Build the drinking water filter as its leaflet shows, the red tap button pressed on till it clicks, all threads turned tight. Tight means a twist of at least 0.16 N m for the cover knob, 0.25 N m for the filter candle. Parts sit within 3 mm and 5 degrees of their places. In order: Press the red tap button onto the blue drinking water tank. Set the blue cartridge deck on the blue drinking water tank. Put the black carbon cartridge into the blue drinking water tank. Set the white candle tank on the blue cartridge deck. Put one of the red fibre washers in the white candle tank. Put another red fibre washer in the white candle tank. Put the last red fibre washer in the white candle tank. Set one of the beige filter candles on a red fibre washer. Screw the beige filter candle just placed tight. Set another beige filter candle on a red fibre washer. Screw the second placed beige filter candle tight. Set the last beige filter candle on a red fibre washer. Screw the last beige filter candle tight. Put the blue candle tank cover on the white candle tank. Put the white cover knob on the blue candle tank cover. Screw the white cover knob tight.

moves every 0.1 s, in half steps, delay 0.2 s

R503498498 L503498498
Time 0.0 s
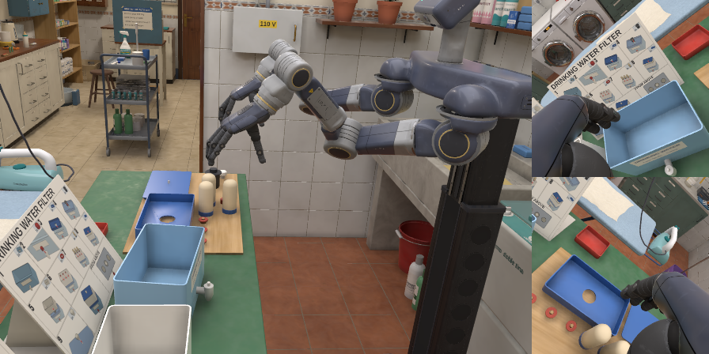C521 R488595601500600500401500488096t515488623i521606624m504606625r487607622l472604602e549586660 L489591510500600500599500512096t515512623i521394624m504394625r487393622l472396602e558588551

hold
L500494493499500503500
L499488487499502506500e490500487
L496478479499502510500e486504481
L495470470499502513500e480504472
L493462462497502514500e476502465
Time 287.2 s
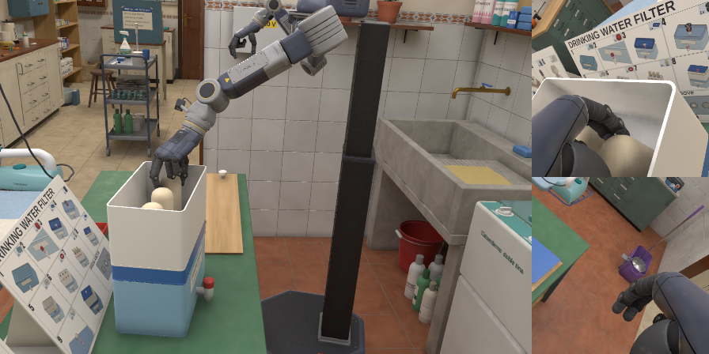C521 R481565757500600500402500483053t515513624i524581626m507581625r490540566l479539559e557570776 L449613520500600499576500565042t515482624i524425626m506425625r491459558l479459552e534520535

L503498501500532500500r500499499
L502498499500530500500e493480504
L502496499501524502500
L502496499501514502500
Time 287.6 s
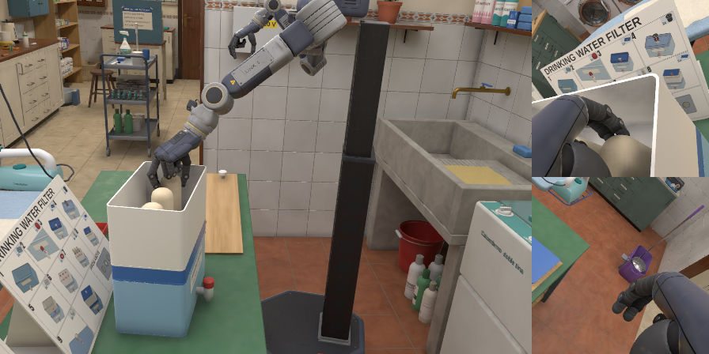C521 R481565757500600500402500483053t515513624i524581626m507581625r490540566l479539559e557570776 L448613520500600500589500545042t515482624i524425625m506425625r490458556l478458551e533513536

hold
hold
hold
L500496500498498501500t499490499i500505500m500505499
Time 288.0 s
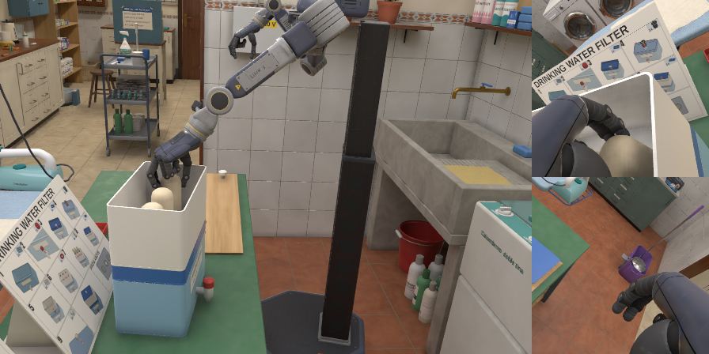C521 R481565757500600500402500483053t515513624i524581626m507581625r490540566l479539559e557570776 L449613520499600500593500537042t516482624i524425626m506425625r490458556l478458551e535514536

Lt500499500i500501500m500501500
L503498501500494500500t500501500i500498500m500498500
L503498501500490500500t500502500i500497500m500497500e494494501
L504498502500480500500t500503500i500496500m500496500e491496501
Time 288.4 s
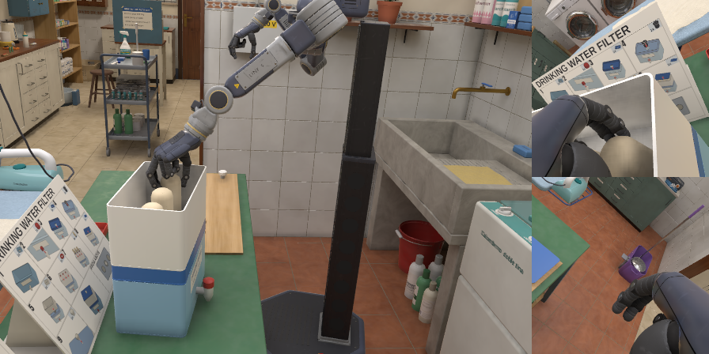C521 R481565757500600500402500483053t515513624i524581626m507581625r490540566l479539559e557570776 L448613520499600500592501538045t515484625i524425626m506425626r490458556l478458551e534513537

L504500502502470499500t500504500i500495500m500495500r500501502l500501501
L503500501500466500500t500502500m500497500r500501504l500501503
L503500501500464500500l500501503
L502498499500464500500r500501506l501501505e498522497
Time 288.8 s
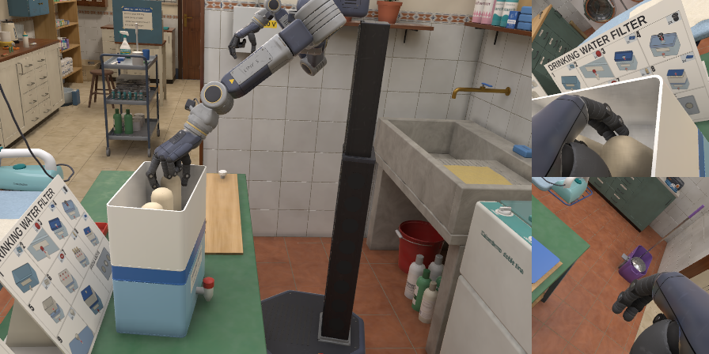C521 R481565757500600500402500483053t515513624i524581626m507581625r490540566l479539559e557570776 L448613520500600500584500554053t515488625i524420626m506419626r490459557l478459551e533513537

L503498501500452500500
L501498502500428500500r500501505l500500503e461530498
L501500502500408500500r500500502l500500502
L501500502500402500500r500500502l500500502e420526508
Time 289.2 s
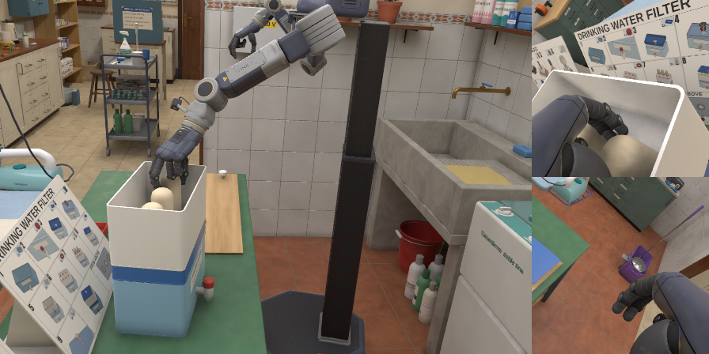C521 R481565757500600500402500483053t515513624i524581626m507581625r490540566l479539559e557570776 L449613519499600500560500580054t515488625i524419626m506419626r490460564l479460557e533519535

L501500502502400499500
L501498502502400499500
L504500502501400497500l500501501e420532524
L504500502501402497500
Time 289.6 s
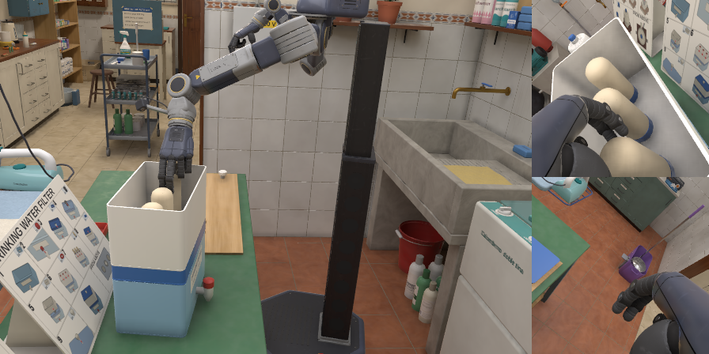C521 R481565757500600500402500483053t515513624i524581626m507581625r490540566l479539559e557570776 L448613519499600500500500600054t515488625i524419626m506419626r490460566l478460559e519526537

L504500502502402499500
L504502502502402499500e432538535
L502500503500420500500t500492500i500508500m500508500
L501498502500458500500t500488500i500512500m500513500
